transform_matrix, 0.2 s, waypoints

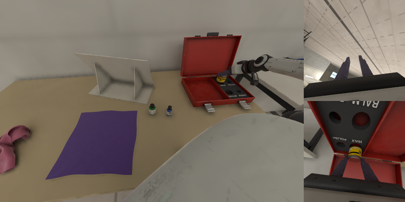R 360 -860 97, 63 -39 -67, 52 85 0, 53. L 189 857 318, -2 79 -61, -77 -41 -49, 36. Base. Head -38 45. Camera 134 -50 504, 56 -44 -70, -62 -79 0
right matrix: -0.571 0.525 0.631 0.360 0.351 0.851 -0.390 -0.860 -0.742 -0.001 -0.671 0.097; gripper: 0.053
left matrix: 0.640 -0.768 -0.022 0.189 -0.461 -0.407 0.789 0.857 -0.614 -0.495 -0.615 0.318; gripper: 0.036
base: 0.000 0.000 0.000
head: -0.663 0.778

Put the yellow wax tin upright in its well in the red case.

right matrix: -0.571 0.525 0.631 0.360 0.351 0.851 -0.390 -0.861 -0.742 -0.001 -0.671 0.088; gripper: 0.043
left matrix: 0.640 -0.768 -0.022 0.189 -0.461 -0.407 0.788 0.857 -0.614 -0.495 -0.615 0.318
head: -0.661 0.778
